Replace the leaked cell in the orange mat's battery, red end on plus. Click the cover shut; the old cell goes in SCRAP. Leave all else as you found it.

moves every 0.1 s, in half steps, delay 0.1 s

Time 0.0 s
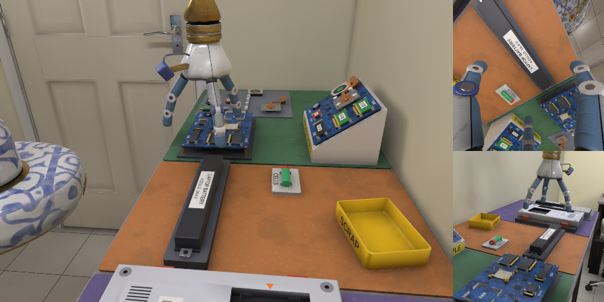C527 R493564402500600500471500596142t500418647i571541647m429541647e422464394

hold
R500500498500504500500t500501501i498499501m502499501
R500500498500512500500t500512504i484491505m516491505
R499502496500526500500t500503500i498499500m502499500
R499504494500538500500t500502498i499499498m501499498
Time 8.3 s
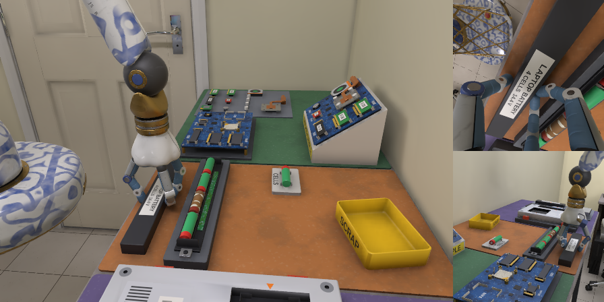C527 R468601395500600500599500488036t500462646i509518640m492518640e428468400

Ri501500500m499500500
R500496500t500497500
R500484500
R500470500t500500501i507501503m493501503
R500462500t500503501i514501505m486501505
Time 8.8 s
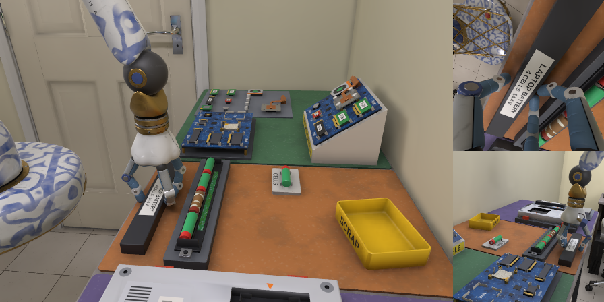C527 R468600395500600500599500488040t500458646i511518640m490518640e427467400

R500462498t500505500i515500505m484500505
R500476500t500505500i512500504m487500504
Rt500504500i507500502m492500502
Ri505500501m495500501
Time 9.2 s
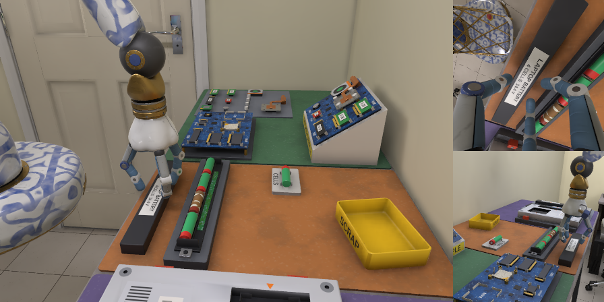C527 R468593395500600500599500488051t500462647i526518645m475518645e421464399

hold
hold
Rt500493502i507503502m493503502
Rt500478504i519511504m480511504
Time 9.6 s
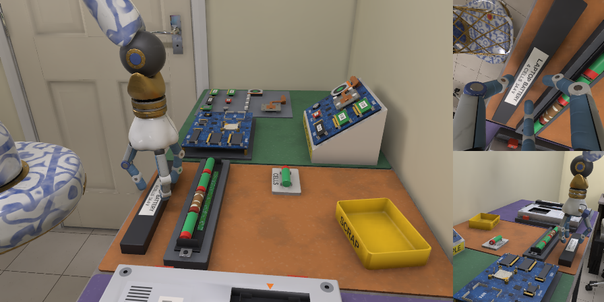C527 R468593395500600500599500488054t500464647i530518646m470518646e421464399

Rt500466502i532518502m467518502
Rt500462498i534519498m466519498
Rt500474496i524514496m476514496
Rt500485497m488507497
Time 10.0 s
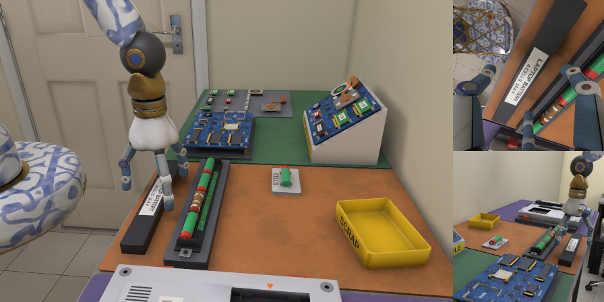C527 R468593395500600500599500488131t500426649i563536649m437536649e421464399

hold
Rt500498499
Rt500505500i498499500m502499500
R500496500t500510500i493496500m507496500
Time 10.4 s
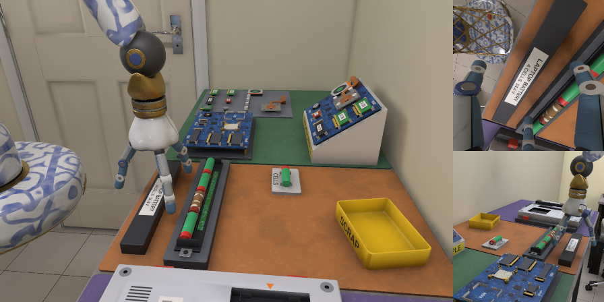C527 R468593395500600500599500488142t500417647i570541647m429541647e421464399

R502492500t500513500i490494500m510494500
R504486497t500511500i490494500m509495500
R505482495t500507499i491494499m509495499
R513480492t500505500i491494500m509495500e493498505
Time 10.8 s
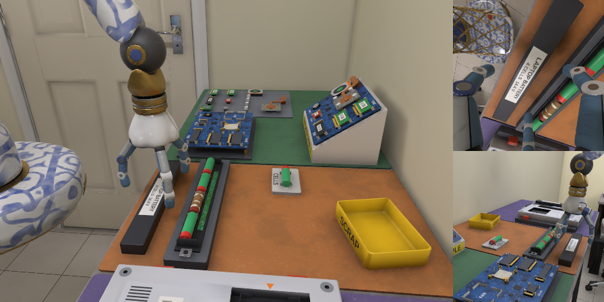C527 R468591395500600500599500488122t500432647i559534647m440535647e420464399

R525482489t500504500i490494500m509495500e503502506
R534490483t500506500i489494500m510494500
R539496478t500507500i490494500m510494500
R543500476t500508500i490494500m510494500
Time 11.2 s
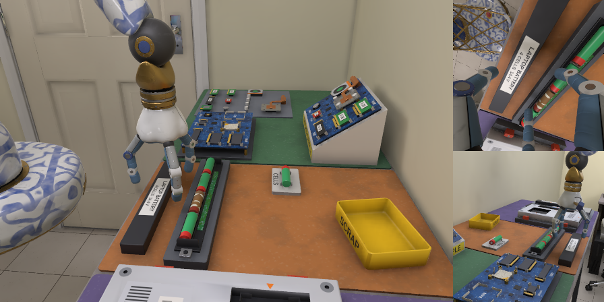C527 R474588392500600501599500488099t500438647i547527647m451528647e420464399

R543500476t500508500i490494497m510494499
R543498476t500508500i489494493m510494495
R543498478t500509500i489494489m510494491
R540502480t500509500i491495489m511494487
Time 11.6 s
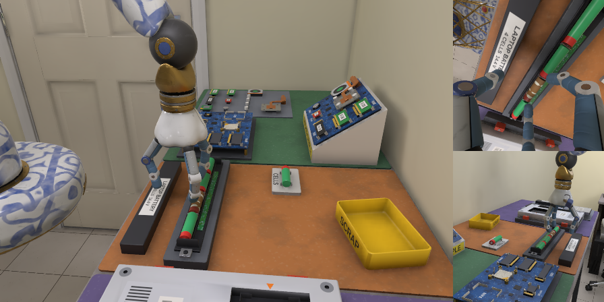C527 R483587387500600501599500488073t500448647i534519642m464521644e427467399

R532506483t500511495i497498494m504498494
R520510487t500512490i497499496m503498494
R511514492t500512488m502499498
R506514497t500511493i496498497m505497497
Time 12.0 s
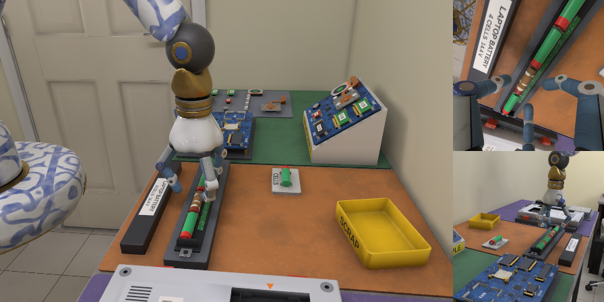C527 R489589384500600500599500488053t500462640i528516633m471517634e432470398

R502510500t500513498i486492492m514492492
Rt500498501i501500500m500500499
Rt500499497i502501501m498501500
R500500500t500495498i507504504m493504504
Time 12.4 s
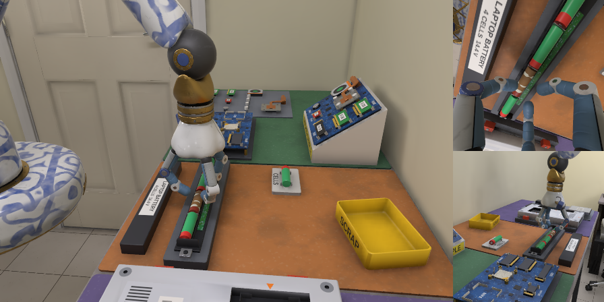C527 R489591384500600500599500488037t500471636i521512630m478512630e434471398

Rt500500498
Rt500500499m498501501
hold
hold
R500512500
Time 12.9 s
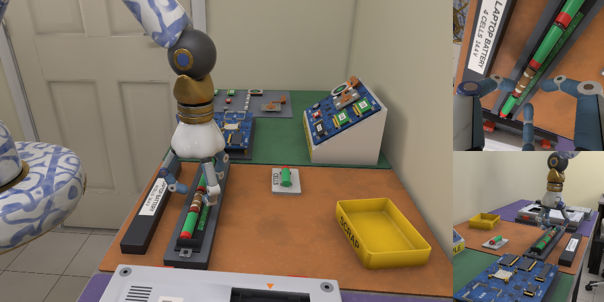C527 R490591384500600500599500488045t500469633i526515633m473515633e434471398

R500524500
R500530500
R500528500
hold
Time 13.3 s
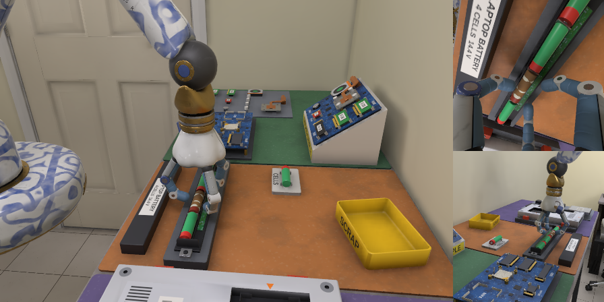C527 R490596384500600500599500488046t500469633i526515633m473515633e437473398

R500506500
R500500500
Rt500503500i496497500m504498500
hold
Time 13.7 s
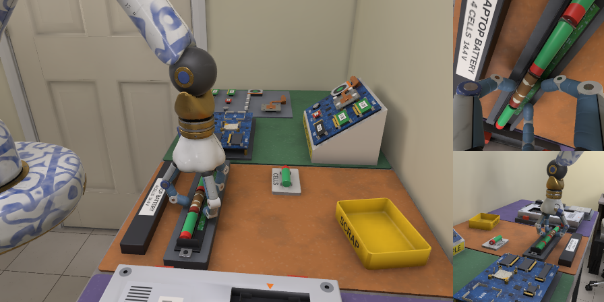C527 R490597384500600500599500488045t500469633i526515633m473515633e438474398

Rt500504500i496497500m504498500
Rt500506500i496498500m504497500
Ri495498500m504497500
Rt500500499m504497500
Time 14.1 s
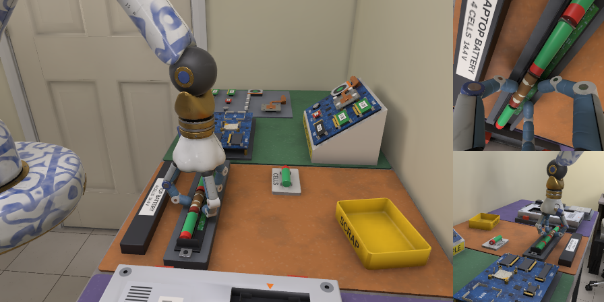C527 R489597384500600500599500488035t500474633i521512633m478513633e438474398

Rt500499499i496498500m504498500
Ri496497500m505498500
Ri496497500m505498500
Ri496497500m504498500
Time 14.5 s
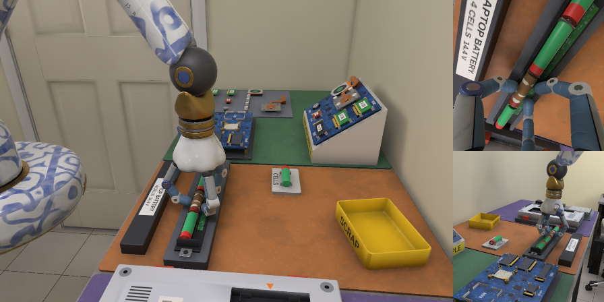C527 R490597384500600500599500488028t500473633i517509633m483510633e438474398

Ri495498500m504497500
Ri495498500m504497500
Ri495498500m504497500
Ri496497500m505498500
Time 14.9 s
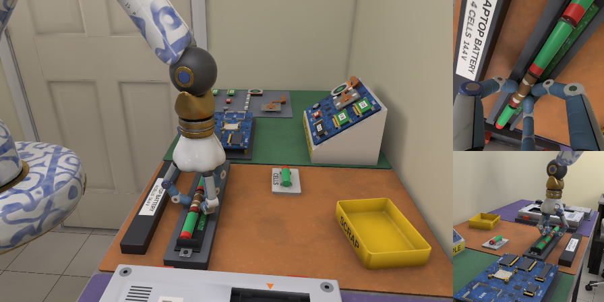C527 R490597384500600500599500488020t500473633i511507633m488507633e438474398

Ri496497500m505498500
Ri496497500m505498500
Rt500494502i495497500m505497500
Rt500495501i499499499m501499499
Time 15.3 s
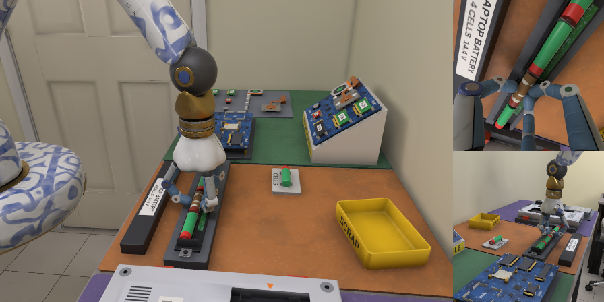C527 R490597384500600500599500488014t500473633i507505633m493505633e438474398

Rt500505496i488493489m511493489
Rt500518489i479487477m521487477
Rt500523485i473485468m526485468
Rt500519488i475486470m525486471
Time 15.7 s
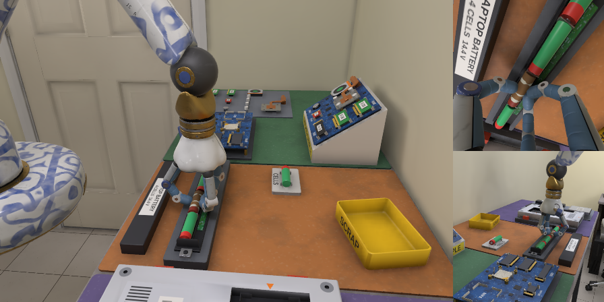C527 R490597384500600500599500488010t500473631i505503631m495503631e438474398

Ri475486471
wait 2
R498492500
R498482500
R498464500i475486470
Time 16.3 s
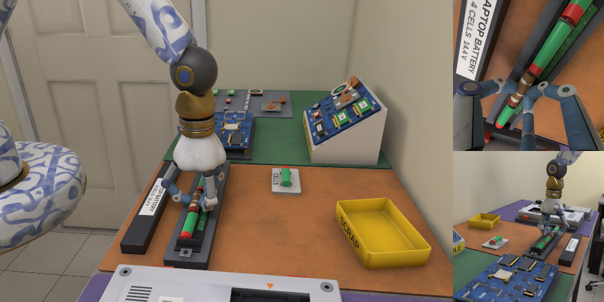C527 R490597384500600500599500488009t500474632i505503632m495503631e438474398

R500448500t500519487
R500448500498500500500
R500460498
R500478500
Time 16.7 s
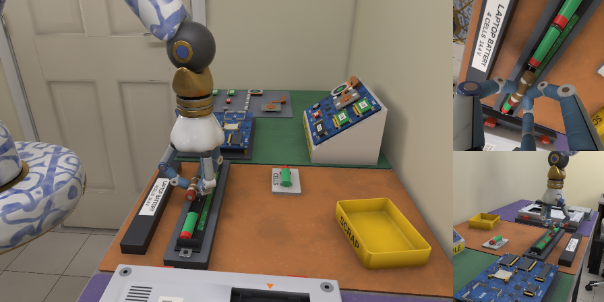C527 R490587384500600500599500488009t500474632i505502632m495503631e432470398

hold
hold
hold
R516498496500492498500
R535496491499482496500
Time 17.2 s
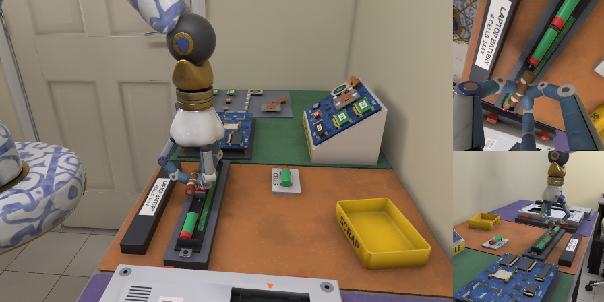C527 R490586384500600500599500488009t500474632i505502632m495503631e431469398

R563494485499470492500
R586492480496458488500
R602492476496452486500
R606494475494450487500
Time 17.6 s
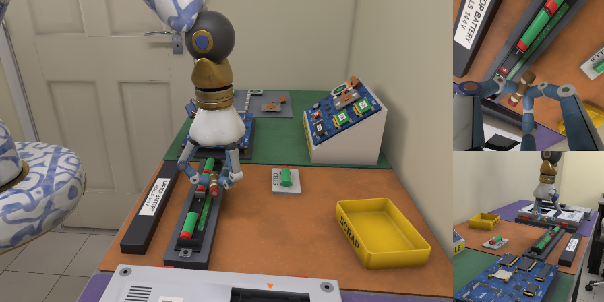C527 R502584381505600499600495509009t500474632i505502632m495503631e436473396

R608498475494450487500
R608500475492450485500
R606504475490450485500
R608506475490448485500
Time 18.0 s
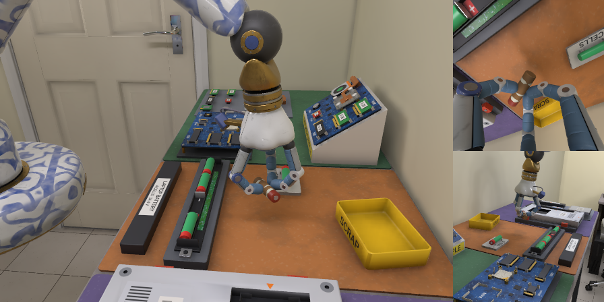C527 R524584376514599498589488543009t500474632i505502632m495503631e447481391

R608510475488450486500
R605512473486452486500
R606514475486452484500
R598516476486454486500
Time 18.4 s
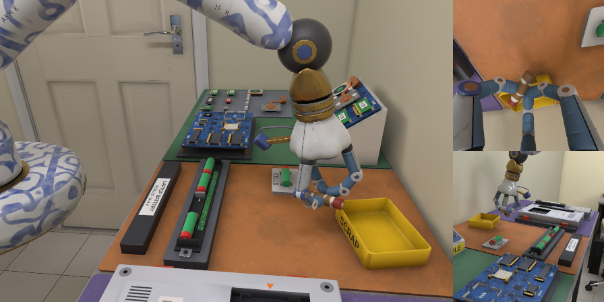C527 R547586371523597496567487573009t500474632i505502632m495503631e458494385

R576514481488464489500
R551510487493478491500
R525504494495490493500
R508500497497496496500
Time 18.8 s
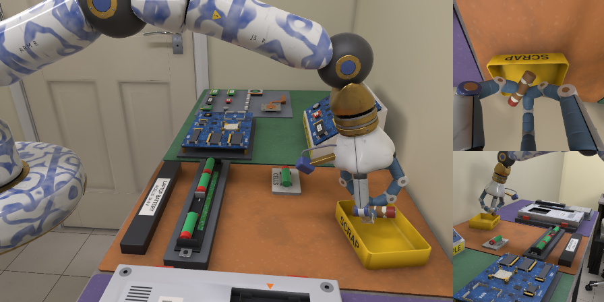C527 R563589367531595496545489589009t500474632i505502632m495503631e466510380

hold
hold
hold
R502506500
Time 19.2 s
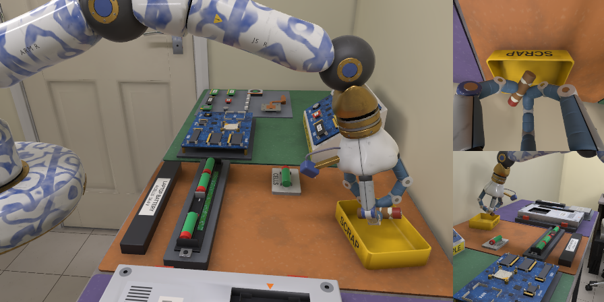C527 R564589366532595496543489590009t500474632i505502632m495503631e466510380

R506518499500498500500
R508532497498496500500
R509540495498496500500
R508536497498496500500
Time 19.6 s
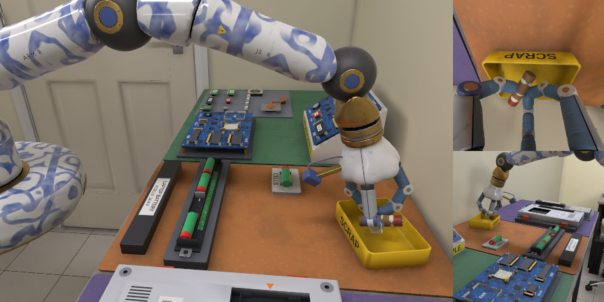C527 R566593366532595496541490591009t500474632i505502632m495503631e467513380

R506524499t500519488i476486471m524486471
R502510500t500515492i484491482m516491482
Rt500505498i504503496m496503496
Rt500497501i519512501m481511501
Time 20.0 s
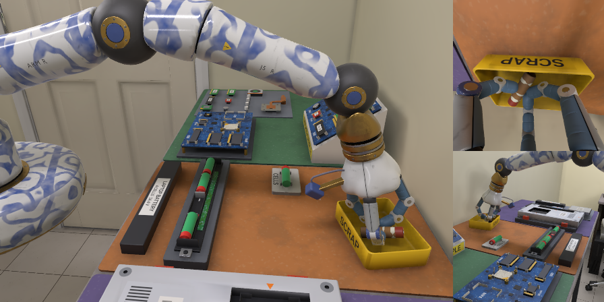C527 R567598366532595496540491591009t500474632i505503631m495503631e469518379

Rt500495502i521512502m479512502
Ri518510503
R500500500t500497501i509504501
hold
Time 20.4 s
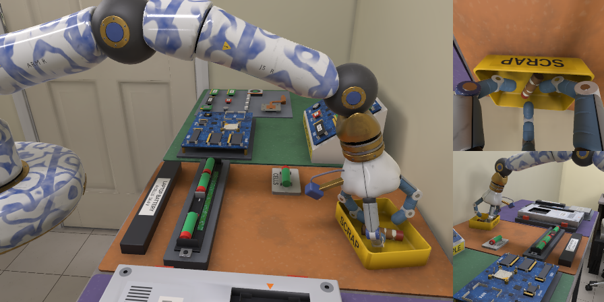C527 R567598366532595496540491591042t500470634i525515633m476514632e469518379

Rt500500499i501500500
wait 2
R498484500
R492466503500496500500
R480444517494484503500
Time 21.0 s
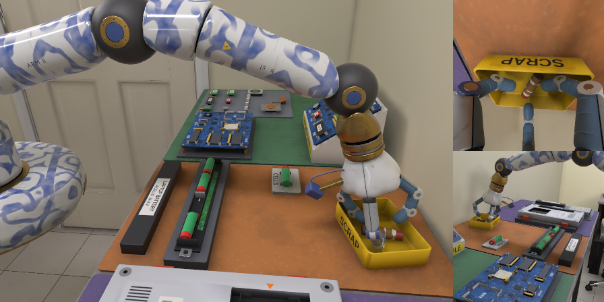C527 R567597366532595496540491591045t500469633i526515633m474515633e469517379

R470436532491468507500t500501500i499500500m501499500
R460452550486448512500i497498499m503498499
R456476561482434515500t500505498i490495496m509495496
R455488567482428517500t500501500i500500501m500500501
